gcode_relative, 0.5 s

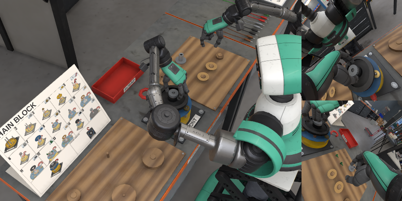R 423 -223 1089, 1 0 -100, 86 50 1, 23, tips 15 20 124, 16 73 126, 6 43 75, -10 40 66, -21 39 60. L 428 66 1041, 0 0 -100, 100 0 0, 44, tips 15 -18 125, 24 -76 126, 6 -76 126, -10 -40 66, -21 -40 59. Base. Camera 23 837 2048, 35 -53 -77, -83 -56 0

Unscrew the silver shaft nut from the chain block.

T1 G91 G1 X0.0 Y0.0 Z0.0 A0.0 B0.0 C0.0 S22.8
T2 G91 G1 X0.0 Y0.0 Z0.0 A0.0 B0.0 C0.0 S33.2
T2 M100 (thumb) 0.2 -1.4 -0.4
T2 M100 (index) -0.2 10.3 0.0
T2 M100 (middle) 0.0 9.9 0.0
